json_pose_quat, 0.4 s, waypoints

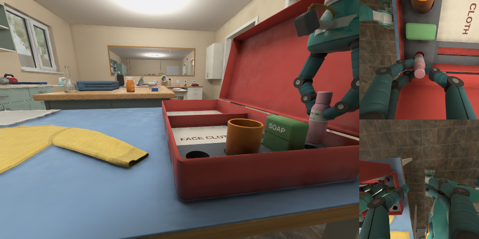R 203 -328 239, 0 0 -100, -100 0 0, 39, tips 0 -28 145, 12 27 147, -12 27 147. L 381 -280 105, 0 0 -100, 100 1 0, 10, tips 0 17 145, 12 -16 146, -12 -4 145. Base. Head -8 15. Camera 187 -13 146, 96 -14 -26, -14 -99 0
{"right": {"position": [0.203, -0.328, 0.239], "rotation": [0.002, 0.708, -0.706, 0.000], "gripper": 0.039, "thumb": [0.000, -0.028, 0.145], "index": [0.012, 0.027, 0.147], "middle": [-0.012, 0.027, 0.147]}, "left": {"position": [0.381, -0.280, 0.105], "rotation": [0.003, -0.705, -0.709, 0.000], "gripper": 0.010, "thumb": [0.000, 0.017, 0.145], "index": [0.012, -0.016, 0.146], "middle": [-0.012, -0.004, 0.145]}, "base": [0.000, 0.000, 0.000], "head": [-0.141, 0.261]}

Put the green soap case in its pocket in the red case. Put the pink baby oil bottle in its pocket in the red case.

{"right": {"rotation": [0.003, 0.708, -0.706, -0.002]}, "left": {"position": [0.381, -0.280, 0.101], "gripper": 0.000, "thumb": [0.000, 0.010, 0.142], "index": [0.012, -0.005, 0.142], "middle": [-0.012, -0.004, 0.146]}, "head": [-0.138, 0.261]}
